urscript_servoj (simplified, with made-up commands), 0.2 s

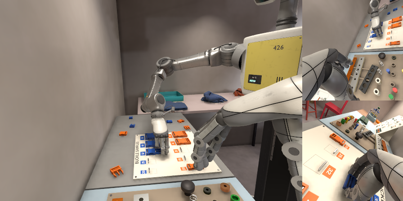R joints 67 57 -98 93 -63 24 128, 545 -133 825, -1 0 -100, 25 97 0, 33, tips 14 24 134, 25 74 135, 7 74 135, -11 47 60. L joints 59 85 -54 111 110 -55 -24, 602 343 1066, 0 0 -100, -50 86 0, 104, tips 9 10 133, 25 -112 135, 6 -113 135, -11 -113 131. Torso joints 751. Base. Camera 789 488 1224, -29 -93 -23, -95 30 -4
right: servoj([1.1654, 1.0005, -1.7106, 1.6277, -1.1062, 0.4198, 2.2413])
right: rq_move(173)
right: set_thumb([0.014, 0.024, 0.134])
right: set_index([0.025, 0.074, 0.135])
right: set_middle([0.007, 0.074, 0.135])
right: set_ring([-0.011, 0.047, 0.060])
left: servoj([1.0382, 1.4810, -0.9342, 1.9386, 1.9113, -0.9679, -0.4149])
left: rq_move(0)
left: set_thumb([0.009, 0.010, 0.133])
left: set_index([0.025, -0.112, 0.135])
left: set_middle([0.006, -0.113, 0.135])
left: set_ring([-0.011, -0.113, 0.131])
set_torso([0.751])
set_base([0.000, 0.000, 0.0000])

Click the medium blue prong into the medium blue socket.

right: servoj([1.1497, 0.9899, -1.6828, 1.5840, -1.0747, 0.4496, 2.1951])
right: rq_move(209)
right: set_thumb([0.017, 0.068, 0.116])
right: set_index([0.022, 0.050, 0.127])
right: set_middle([0.006, 0.052, 0.125])
right: set_ring([-0.011, 0.046, 0.061])
left: servoj([1.0385, 1.4801, -0.9344, 1.9375, 1.9112, -0.9685, -0.4150])
